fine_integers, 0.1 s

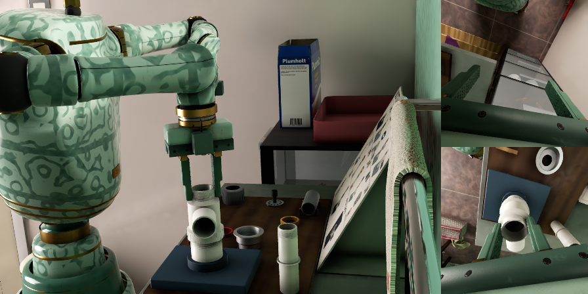R 447 -403 170, 0 0 -100, 94 35 0, 40. L 364 192 153, 0 0 -100, 0 100 0, 110. Base. Camera 634 -1375 514, -15 95 -26, 99 14 -6
44696,-40274,17017,-17852,-25820,-20,3955,36411,19156,15335,-3,31403,-23,11000,0,0,0

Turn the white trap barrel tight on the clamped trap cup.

44687,-40276,17001,-15710,-27229,85,3056,36418,19138,15335,1,31421,2,11000,3,2,-2
